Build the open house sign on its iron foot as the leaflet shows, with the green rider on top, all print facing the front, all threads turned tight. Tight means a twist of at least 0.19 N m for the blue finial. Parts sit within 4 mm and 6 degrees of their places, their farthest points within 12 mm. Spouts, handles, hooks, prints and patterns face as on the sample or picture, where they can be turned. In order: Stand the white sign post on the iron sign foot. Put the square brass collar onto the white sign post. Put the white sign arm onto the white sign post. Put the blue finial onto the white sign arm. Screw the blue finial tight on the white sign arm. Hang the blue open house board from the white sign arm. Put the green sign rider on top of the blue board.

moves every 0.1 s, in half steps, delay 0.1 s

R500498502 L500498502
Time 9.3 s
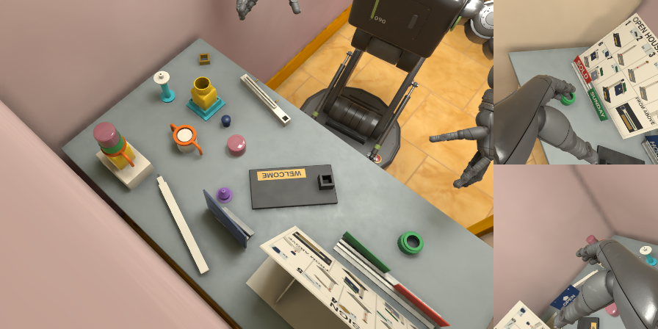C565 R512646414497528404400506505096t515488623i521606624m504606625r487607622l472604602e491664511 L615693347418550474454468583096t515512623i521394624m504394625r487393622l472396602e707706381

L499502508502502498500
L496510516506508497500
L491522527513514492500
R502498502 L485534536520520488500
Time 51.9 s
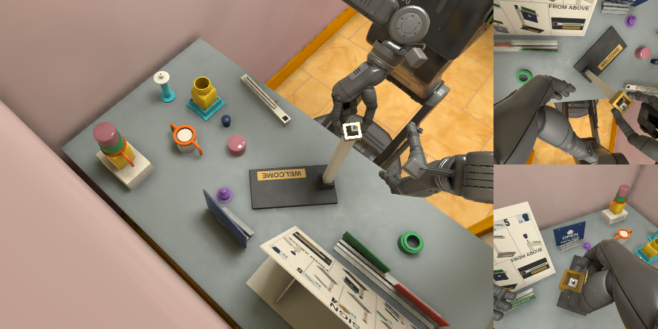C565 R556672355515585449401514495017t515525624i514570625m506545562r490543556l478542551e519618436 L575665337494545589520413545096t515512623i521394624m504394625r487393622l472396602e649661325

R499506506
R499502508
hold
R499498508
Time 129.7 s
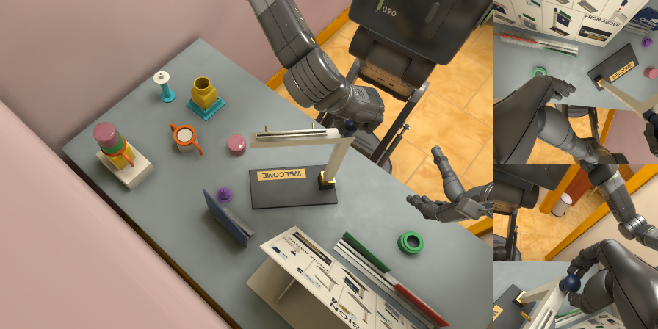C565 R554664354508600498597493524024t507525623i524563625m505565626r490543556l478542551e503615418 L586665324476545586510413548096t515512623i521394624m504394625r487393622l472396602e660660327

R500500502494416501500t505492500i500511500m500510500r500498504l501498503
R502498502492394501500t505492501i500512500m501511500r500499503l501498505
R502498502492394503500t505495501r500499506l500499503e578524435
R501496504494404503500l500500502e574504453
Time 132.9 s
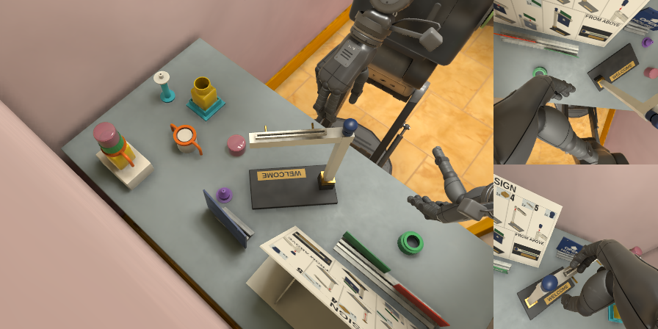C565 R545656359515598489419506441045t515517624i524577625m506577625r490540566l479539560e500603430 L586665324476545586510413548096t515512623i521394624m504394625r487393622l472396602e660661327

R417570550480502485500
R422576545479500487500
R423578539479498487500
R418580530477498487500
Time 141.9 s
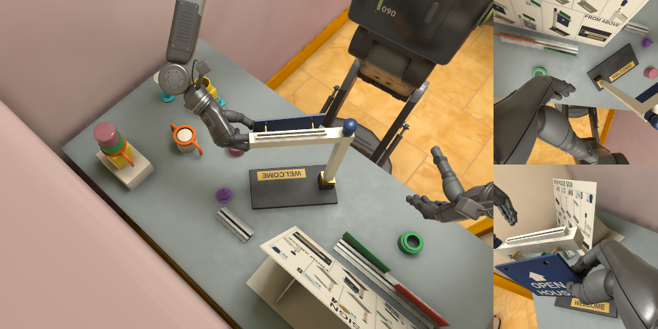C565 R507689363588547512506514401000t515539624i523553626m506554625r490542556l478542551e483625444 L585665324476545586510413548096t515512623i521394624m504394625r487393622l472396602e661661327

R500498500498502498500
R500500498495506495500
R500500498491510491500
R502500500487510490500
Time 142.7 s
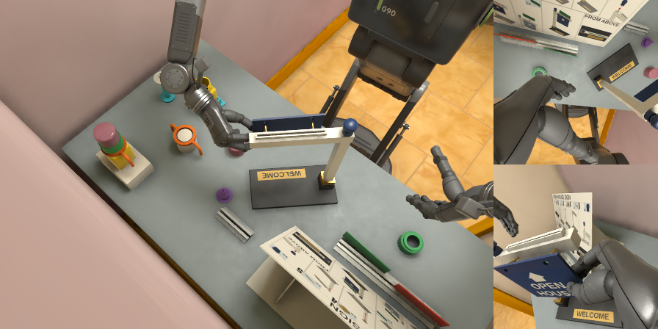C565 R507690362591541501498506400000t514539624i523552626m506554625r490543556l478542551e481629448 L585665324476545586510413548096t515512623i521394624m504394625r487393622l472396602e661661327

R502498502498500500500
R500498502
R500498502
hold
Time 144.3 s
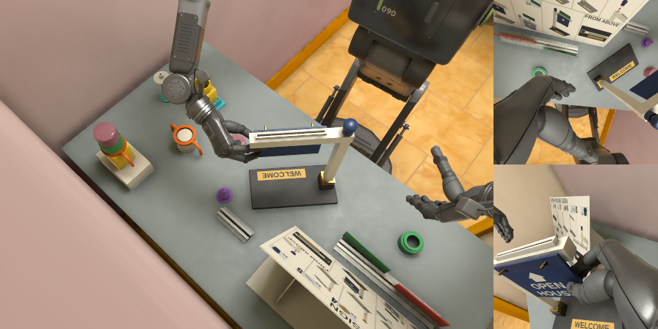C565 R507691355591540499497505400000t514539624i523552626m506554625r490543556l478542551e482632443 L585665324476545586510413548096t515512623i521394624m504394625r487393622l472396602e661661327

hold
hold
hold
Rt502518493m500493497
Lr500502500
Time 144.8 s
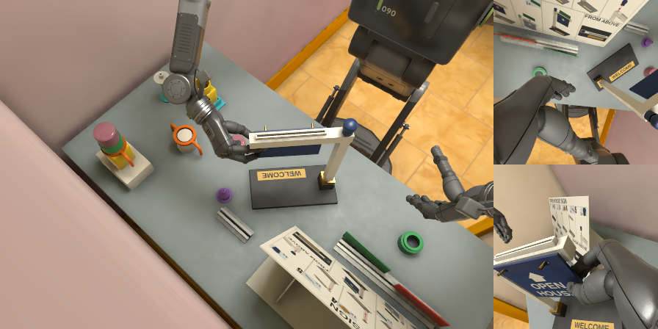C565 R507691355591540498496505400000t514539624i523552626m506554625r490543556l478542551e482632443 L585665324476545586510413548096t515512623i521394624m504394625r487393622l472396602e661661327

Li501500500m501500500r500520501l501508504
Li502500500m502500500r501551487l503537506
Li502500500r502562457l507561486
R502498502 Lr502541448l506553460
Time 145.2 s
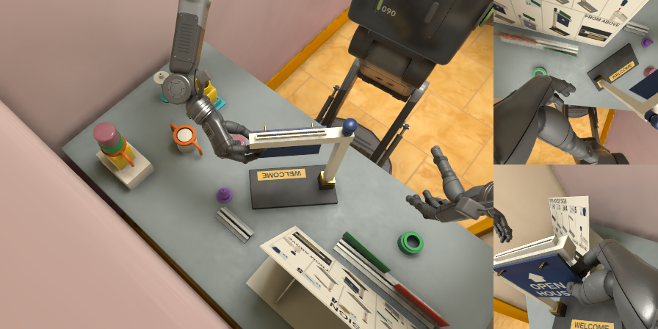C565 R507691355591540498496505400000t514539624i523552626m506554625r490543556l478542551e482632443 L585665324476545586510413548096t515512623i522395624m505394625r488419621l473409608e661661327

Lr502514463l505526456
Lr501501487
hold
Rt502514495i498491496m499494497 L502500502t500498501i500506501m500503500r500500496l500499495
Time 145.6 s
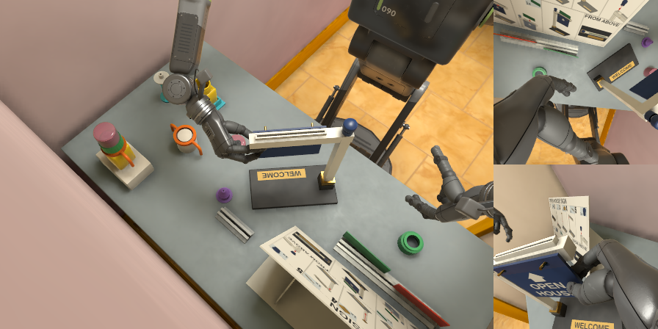C565 R507691355591540498496505400000t514539624i523552626m506554625r490543556l478542551e482632443 L585665324476545586510413548096t515512623i523394624m506394625r490460570l479462564e661661327

Rt501505499i500497499m500498499 L500510496494504503500t500492501i500511501m500508500e510496501
Rt500499500i500501500m500501500 L499524490487508508500t500489501i501514501m500512500e522492503
R500498502t500499500i500501500 L496542483476512513500t500488501i501512500m500512500e532488504
R498498502t500499500i499502500m500502500 L497556477472514517500t500488500i500511500m500512500e534498506
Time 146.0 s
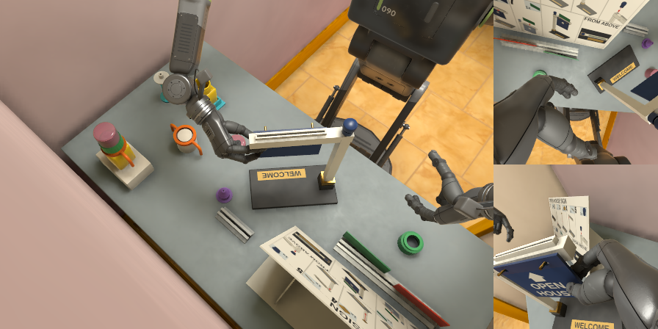C565 R507691355591540498496505400003t514537624i523554626m506555625r490543556l478542551e482632443 L585668323478549585515416552082t515503624i524408626m506404625r490460566l479461560e664659327

R490496503t500498500i499502500m500503500 L495564475468518518500t500488500i500511500m500512500e531512510
R479492504t500495500i499507500m500506500r500499501l500499501 L495566473468518518500t500488500i500512500m500512500e527520511
R463488504t500489500i500513500m500510500r500499504l501498503 L495564475466518518500t500488500i500512500m501512500
R449488504t501485500i501516499m500514500l501498505 L495564475468516518500t500489500i500505500m501512500
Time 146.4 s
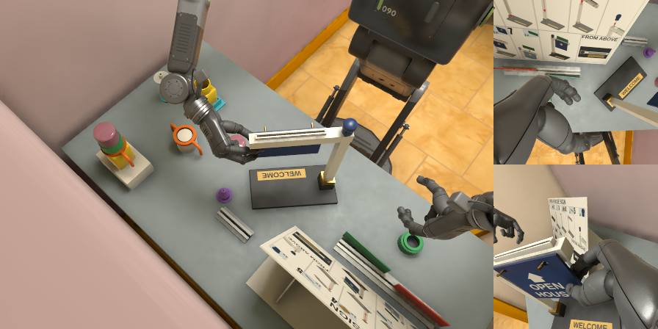C565 R504691355591540498496505400011t514533624i522558626m506560625r490542557l478541552e482632443 L584682317480563575531431566053t515488625i524422626m506419625r490460566l479461560e670662329

R429486505t501484500i501516499m500515500r500499507 L495566475468518518500t500491500i500505500m500505500e524536517
R416488510t500491500 L495566473466518518500t500498500i500502500m500504500
R413504522498500502500t500496500r500499505l500500502 L495566475466518518500i500501500m500501500
R421522533496498503500r500500502 L497564475468516518500t500495499i500504499m500505499r500500499l500500499
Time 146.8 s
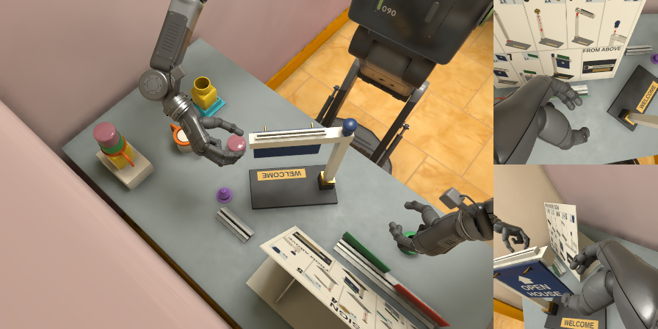C565 R490689356591540498496505400043t515518624i523576625m506576625r490541564l479539556e482638440 L583696311481576562547452574037t515480625i524428626m506428625r490460566l479461560e674668332

R437532537l500500502 L497564477468516518500t500498500i500501500m500501500r500499500
R453532535496500501500 L497566477467518520500t500495499i500502499m500502499
R468526528496500501500l500500502 L494570479467518520500t500501500i500498500m500499500r500500501
R479518522 L496572479468516518500l500500501
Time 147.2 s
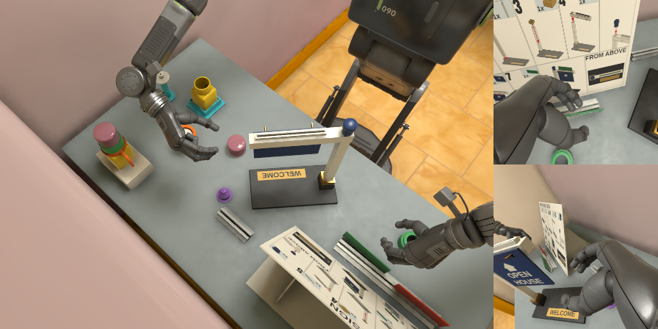C565 R478695362591542497496502400045t515517624i523577625m506576625r490541566l478539558e483647439 L582709305477585547561475575031t515476624i524431625m506430625r490459566l479461559e679674336

R490508513 L496568487470514516500
R497502506 L497560494476512513500
L496548500483510510500
L496536503487506506500
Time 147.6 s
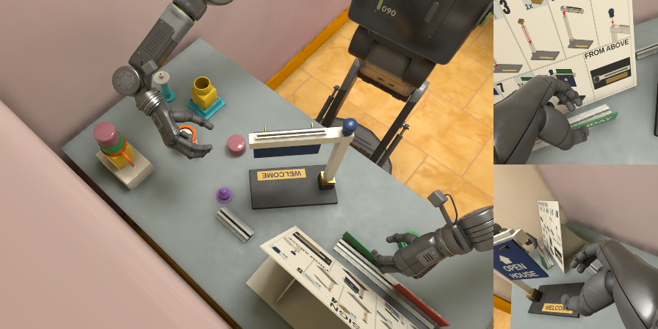C565 R476697364591542497497501400045t515517625i523577625m506576625r490541566l478539560e483649439 L581721302472590534569494572033t515478624i524429625m506429625r490460567l478461560e681678339

L498520504
L498508504498502502500
L500498502
hold
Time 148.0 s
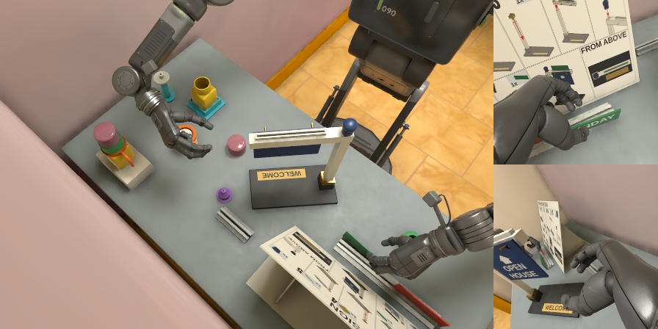C565 R476697364591542497497501400045t515517625i523577625m506576625r490541566l478539560e483649439 L580727302471591530572500570034t515478624i524429625m506429625r490460567l478461560e682680341

hold
hold
R502498502
hold
L502496500
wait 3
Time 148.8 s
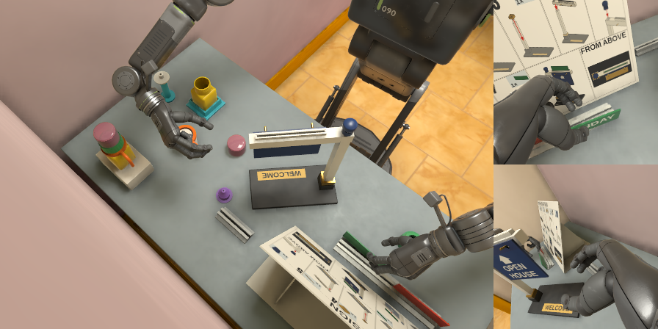C565 R476697364591542497497501400045t515517625i523577625m506576625r490541566l478539560e483649439 L580726302471591530572500570034t515478624i524429625m506429625r490460567l478461560e682680341

L500506504t500498500i500502500m500502500
L497516506t500497500i500501500m500501500r500500499l501500499
L495530509t501485497i499506499m500506498r500500497l501500498
L495538509t500499500i500501500m500501500r500500499l501500500
L495544511498500502500t501489498i499506499m500506499r500500499l500500499
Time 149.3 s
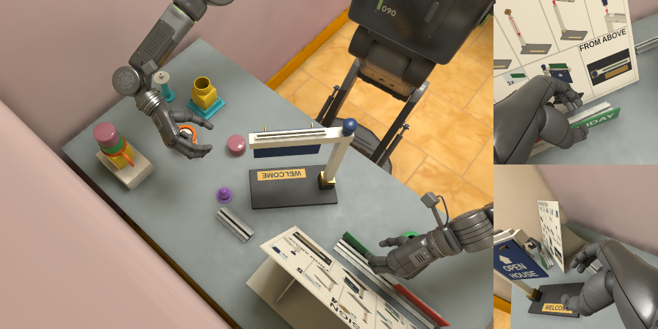C565 R476697364591542497497501400045t515517625i523577625m506576625r490541566l478539560e483649439 L580729303471591530572500570026t515473624i524431625m506432624r490460565l479461559e681681341

L495542509t499506502i500499501m500498502r500500501l500500501
L495532509m500498501
L497520506
Lt500503500
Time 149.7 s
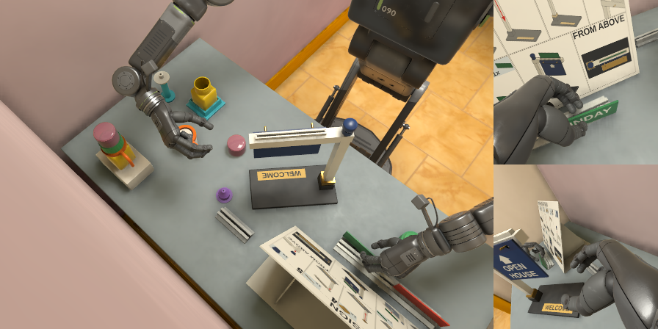C565 R476697364591542497497501400045t515517625i523577625m506576625r490541566l478539560e483649439 L578737305470591530572501570024t515472624i523433625m506433625r490460565l479461559e680685343

hold
hold
hold
Lt500497500i500503500m500503500
Lt500495500i500506500m500505500
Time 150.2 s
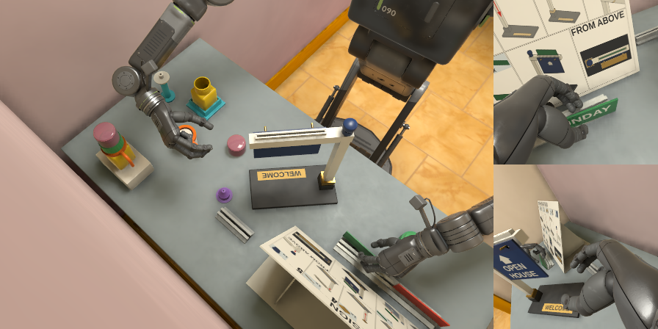C565 R476697364591542497497501400045t515517625i523577625m506576625r490541566l478539560e483649439 L578739305470591530572501570028t515475624i523432626m506432625r490460566l479461559e680686343

Lt500495500m500505500
Lt500496500i500506500m500505500
Lt500496500i500506500m500505500
Lt500496500i500506500m500505500
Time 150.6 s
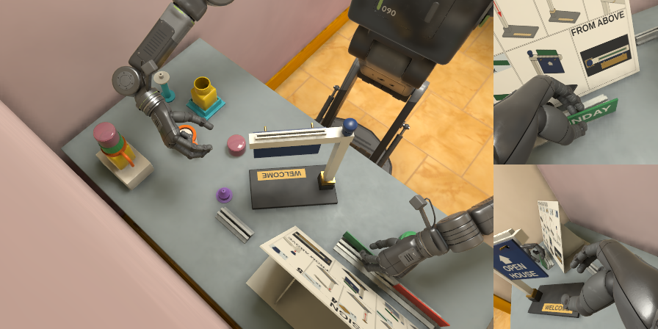C565 R476697364591542497497501400045t515517625i523577625m506576625r490541566l478539560e483649439 L578739305470591530572501570015t515469624i523439626m506438625r490460566l479461559e680686343

Lt500496500i500506500m500505500
Lt500496500i500506500m500505500
Lt500496500i500506500m500505500
Lt500496500m500505500
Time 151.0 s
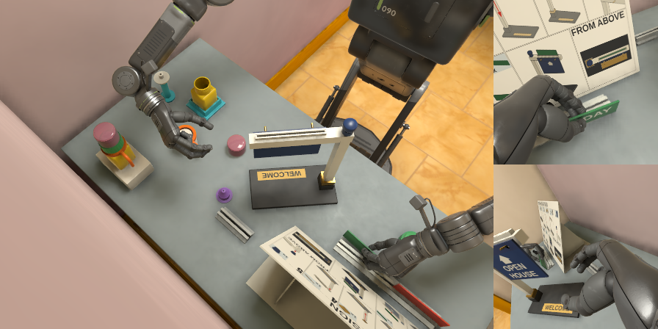C565 R476697364591542497497501400045t515517625i523577625m506576625r490541566l478539560e483649439 L578739305470591530572501570004t515464624i524446626m506444625r490460566l479461559e680686343

Lt500499500i500503499m500502500
Lt500494498i499504498m500502498l500500499
Lt501488496i499506498m499504497r500500497l500500498
Lt502485494i498507497m499506496l501500497
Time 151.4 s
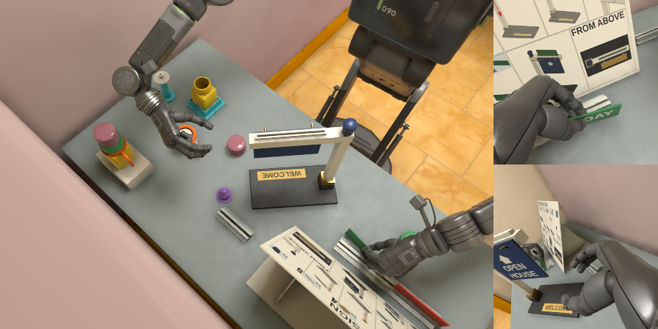C565 R476697364591542497497501400045t515517625i523577625m506576625r490541566l478539560e483649439 L578739305470591529572501570001t515463624i524449626m507447625r490460566l479461559e680685343

L500498502i498508497m499506497r500500497
Li498509496r500500497l501499497
L500492502i498509497
L502482502i497508497r500500497l500500498
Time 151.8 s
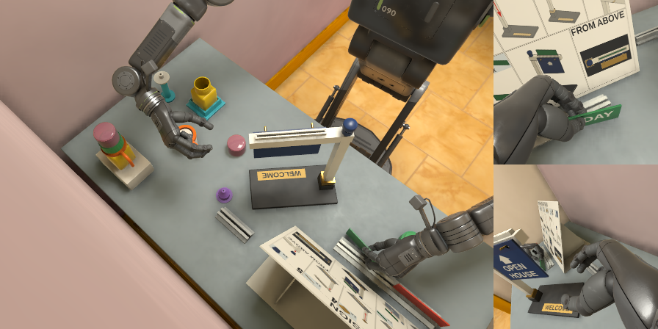C565 R476697364591542497497501400045t515517625i523577625m506576625r490541566l478539560e483649439 L578739305470591530572501570000t515462624i525449626m506447625r491460561l479460555e680686343

L502466502500498500500r500500497l500500498
L500452502500496500500
L493432507500492500500t502486496r499499498l500499498
L484412514502488498500
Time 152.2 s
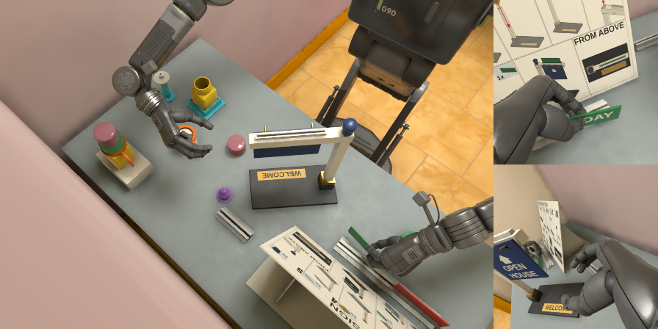C565 R476697364591542497497501400045t515517625i523577625m506576625r490541566l478539560e483649439 L578732305470591529570501571000t515462624i523449626m506447625r491460558l479460553e681684342

L471400525504482499500e488476480
L458398533506480499500t502486495r500499499l500499499
L448404542506478499500
L442408545508476499500
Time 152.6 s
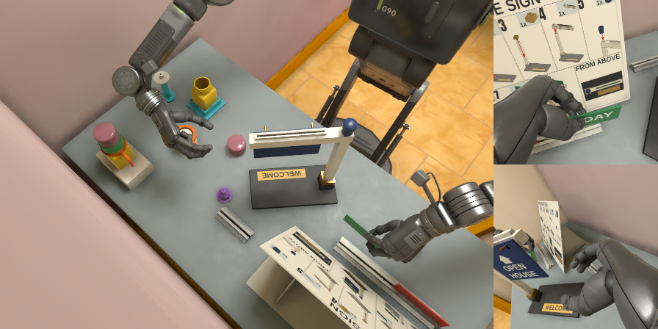C565 R476697364591542497497501400045t515517625i523577625m506576625r490541566l478539560e483649439 L572714309467590528561498579000t515462624i523449626m506447625r490459557l478459552e679680339

L438412545508474499500i498509497r500499499
L436414543506474499500
L437412541504472500500
L439410539503470504500
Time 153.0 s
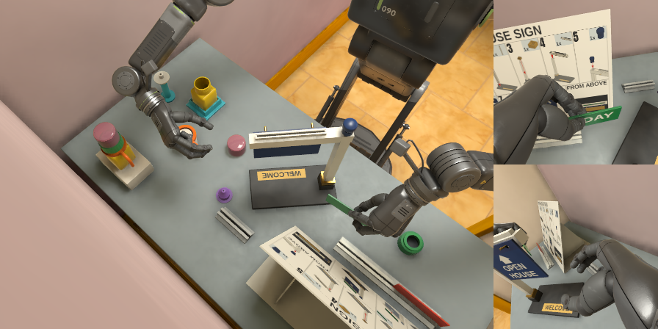C565 R476697364591542497497501400045t515517625i523577625m506576625r490541566l478539560e483649439 L558694318462589525544494589000t515462624i524450626m506447625r490458556l478458551e661679333

L441408541501468504500
L444410544500468504500
L444410548498468502500e387458488
L445414554498470500500e382448494
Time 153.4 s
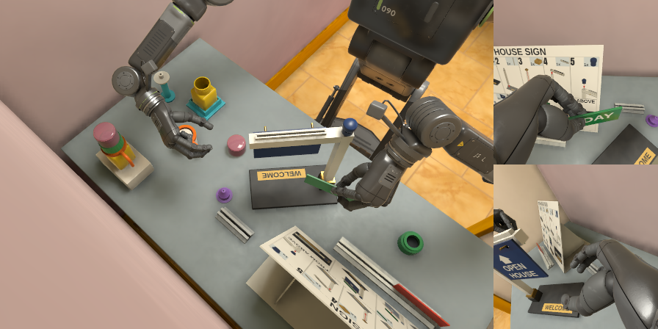C565 R476697364591542497497501400045t515517625i523577625m506576625r490541566l478539560e483649439 L546677326455588516524495597000t515462624i524450626m506447625r490458556l478458551e641674330

L444416560498472498500e383428498
L446422564499476496500e393404501
L445422568499476494500e403380506
L445428572499474492500e405370519
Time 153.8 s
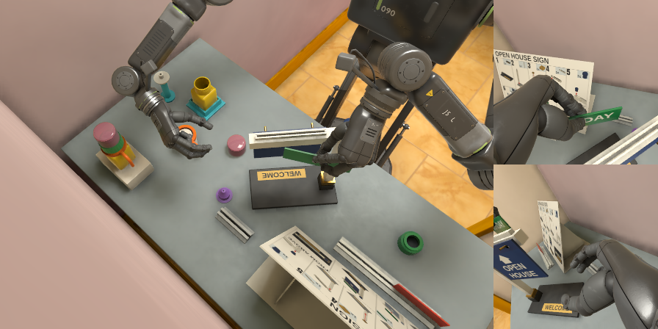C565 R475697364591542497497501400045t515517625i523577625m506576625r490541566l478539560e483649439 L535663336455589508508496600000t515462624i524450626m506447625r490458556l478458551e624663330

L449440570499472494500e409380533
L456462563499474494500e424398541
L470488547499478496500e445434536
L485508526500484498500e469466522
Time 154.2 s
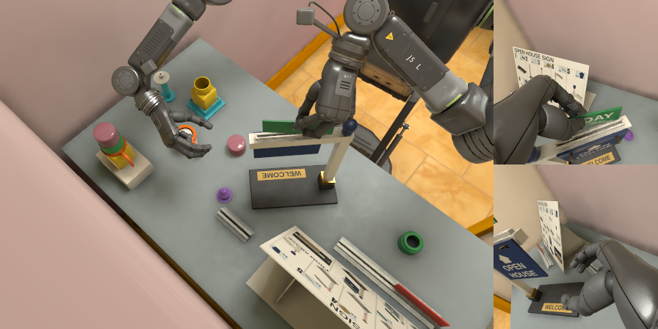C565 R475697365591542497497501400045t515517625i523577625m506576625r490541566l478539560e483649439 L525654349459591499490497599000t515462624i524450626m506447625r490458556l478458551e607640335

L497518510500490500500e482492512
L502510502
hold
hold
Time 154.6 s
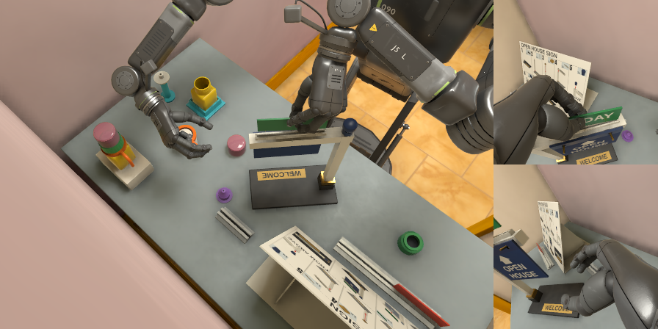C565 R476697364591542497497501400045t515517625i523577625m506576625r490541566l478539560e483649438 L524656351459591496484497599000t515462624i524450626m506447625r490458556l478458551e603635338

hold
hold
hold
hold
L506498501
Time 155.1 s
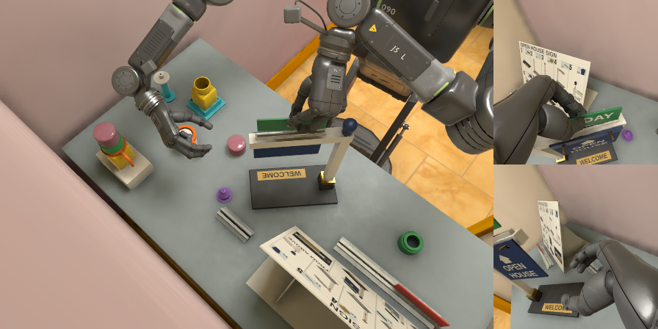C565 R475697364591542497497501400045t515517625i523577625m506576625r490541566l478539560e483649438 L524656351459591496484497599000t515462624i524450626m506447625r490458556l478458551e603635338

hold
hold
hold
L504500500500498504500e502494500
L504504500497494508500e504492499
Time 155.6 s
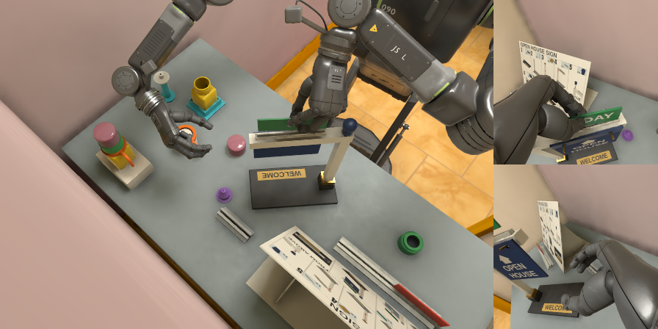C565 R475697364591542497497501400045t515517625i523577625m506576625r490541566l478539560e483649438 L524656351459591496484497599000t515462624i524450626m506447625r490458556l478458551e603635338

L504506500497494510500
L504502502497494510500t503485494i497509496m500505498r500499499e506490497
L504508500497496508500
L504502500497496506500e506482499
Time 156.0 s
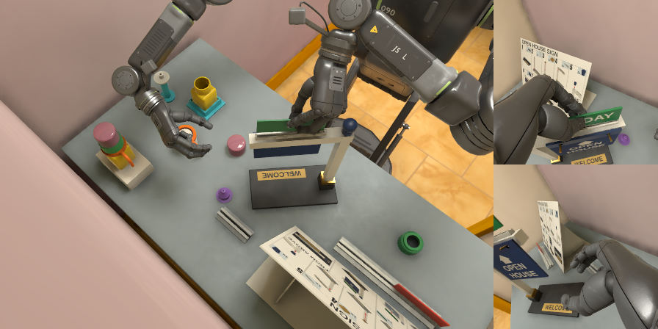C565 R476697364591542497497501400045t515517625i523577625m506576625r490541566l478539560e483649439 L524658351454589493480498598000t515462624i523450626m506447625r490457556l478458551e604634337

L504502500498498504500
L504500500e504482500
L504504502e504484500
L504504500e504484500
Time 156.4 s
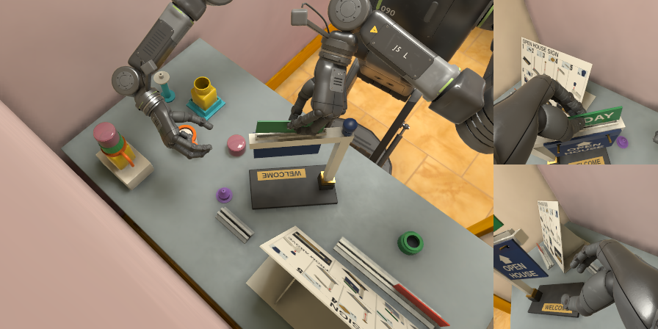C565 R475697364591542497497501400045t515517625i523577625m506576625r490541566l478539560e483649439 L524659351452587491479499598000t515462624i523449626m506447625r490457556l478458551e605632337

L506504501e504486500
L508504501e506482501
L508504501500500498500e504480502
L506502501500500496500e504480502
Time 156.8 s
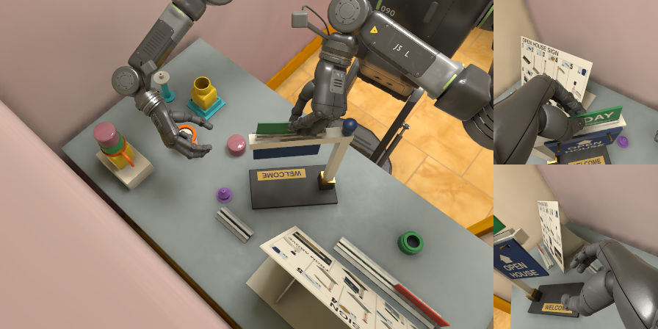C565 R476697364591542497497501400045t515517625i523577625m506576625r490541566l478539560e483649439 L524660351452587491479499598000t515462624i523449626m506447625r490457556l478458551e606628337

L504502500501500494500e497482506
L502504500501500492500e495484507
L500506500e495484507
L500506500500500496500e497486506
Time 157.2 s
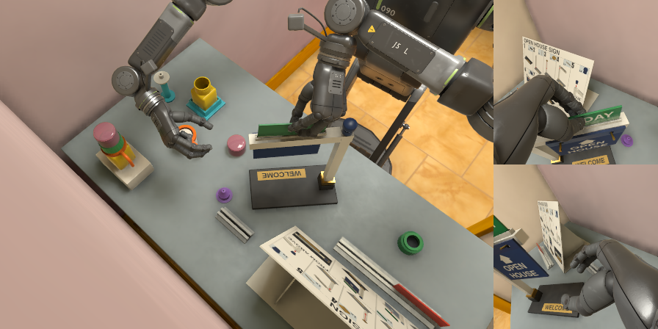C565 R476697364591542497497501400045t515517625i523577625m506576625r490541566l478539560e483649439 L524662351457590491479499598000t515462624i523449626m506447625r490457556l478458551e606624338

hold
hold
hold
Lt502493498i499505498m500503499
Lt501500500i500501500m500501500e500490504
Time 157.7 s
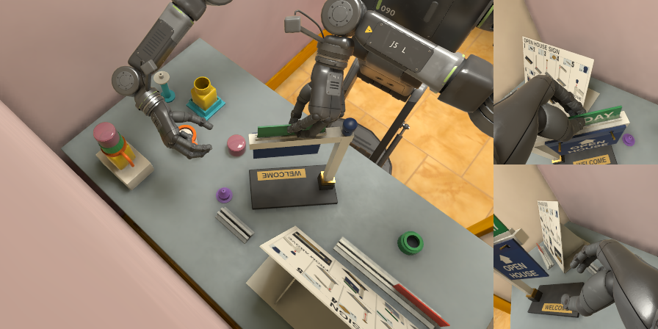C565 R475697364591542497497501400045t515517625i523577625m506576625r490541566l478539560e483649439 L524662351457590491479500598000t515462624i523449626m506447625r490457556l478458551e606623338

Lt500501500i500499500m500499500
Lt500501500i499499500m500498500
Lt500501500i500495501m500497500
Lt500502499i500495500m500497500
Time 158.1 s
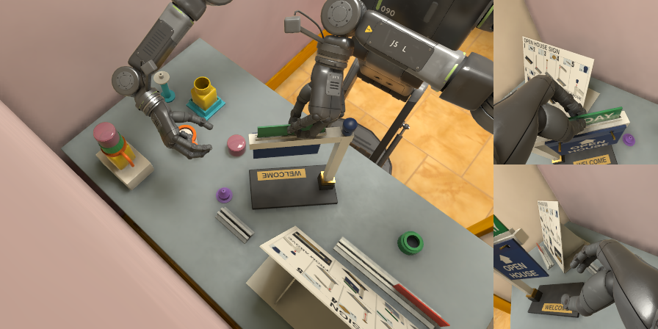C565 R476697364591542497497501400045t515517625i523577625m506576625r490541566l478539560e483649439 L524662351457590491479500598002t515465624i523450626m506446625r490457556l478458551e606621339

Lt500508500i501485500m500491500r500501504l500501501
L504498500t500514500i501480499m500487500r500501503l500502505
Lm500487500r500502507l500501504
Lt500505500r500501504l500501503
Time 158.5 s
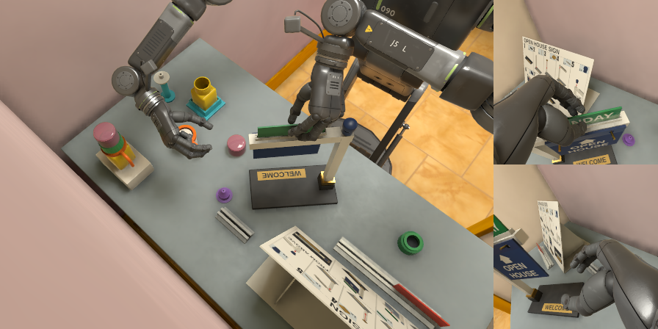C565 R475697364591542497497501400045t515517625i523577625m506576625r490541566l478539560e483649439 L524662351457590491479500598026t515475624i523434626m507434625r490458559l478460554e606621339

Lm500497500l500500502
Lr500500502
Ll501500502e500494502
Lr500500502e501486504
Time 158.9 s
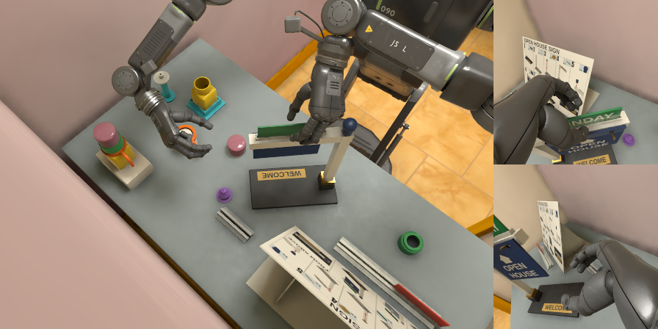C565 R475697364591542497497501400045t515517625i523577625m506576625r490541566l478539560e483649439 L524662351457590491479500598034t515478624i524428625m507429625r490459563l478460557e606621339

L506490501r500500502l500500502
L508480503
L512462503l500500501e507474505
L516448502r500500501l501501501e515454510
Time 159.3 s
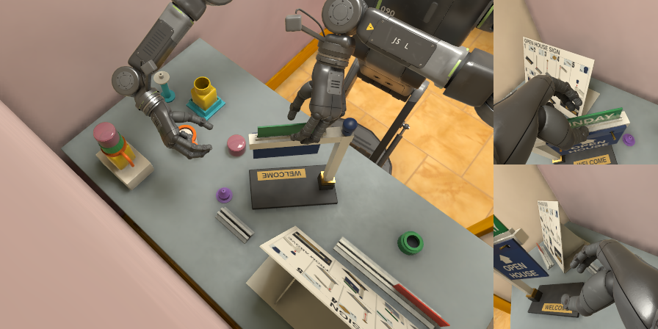C565 R475697364591542497497501400045t515517625i523577625m506576625r490541566l478539560e483649439 L525661351457590491479500598034t515477624i524428625m507429625r490459565l478460559e607619339

L520428498500500504500e529440510
L521412494497500512500e535446506
L512412483495500522500e541464497
L500432468492500531500
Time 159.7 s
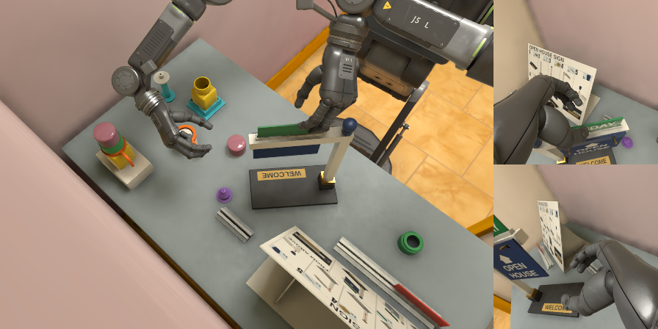C565 R475697364591542497497501400045t515517625i523577625m506576625r490541566l478539560e483649439 L528646351453588490479500598034t515477624i524428625m507429625r490459566l479461560e614607341

L489456458492500533500
L487472460492500531500
L490480469495500524500
L494484479496500518500
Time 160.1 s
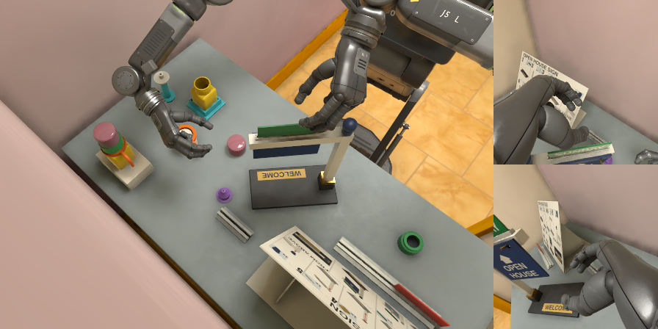C565 R476697364591542497497501400045t515517625i523577625m506576625r490541566l478539560e483649439 L525638344438577486479500598034t515477624i524428625m507429625r490459566l479461560e618608338

L499488490497500512500e505516489
L502494496
hold
hold
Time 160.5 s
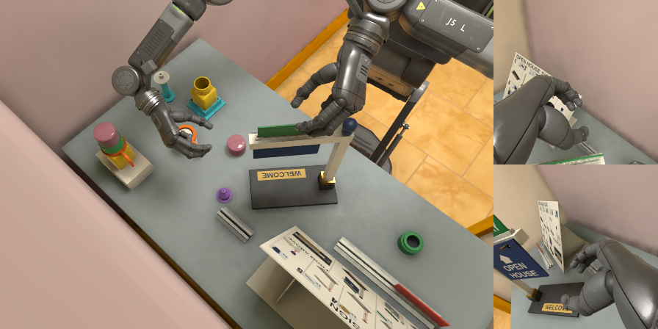C565 R475697364591542497497501400045t515517625i523577625m506576625r490541566l478539560e483649439 L524635341431571485479501598034t515477624i524428625m507429625r490459566l479461560e620611336

hold
hold
hold
hold
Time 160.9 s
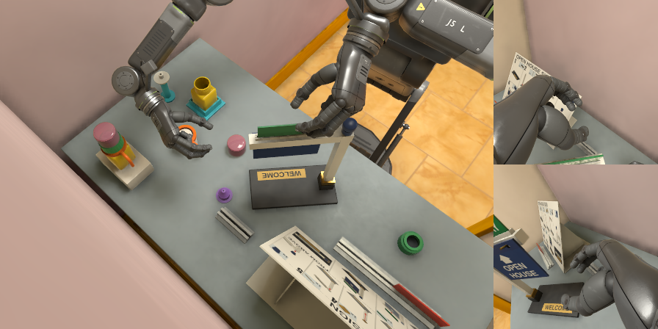C565 R476697364591542497497501400045t515517625i523577625m506576625r490541566l478539560e483649439 L523635341431571485479501598034t515477624i524428625m507429625r490459566l479461560e620611336

hold
hold
hold
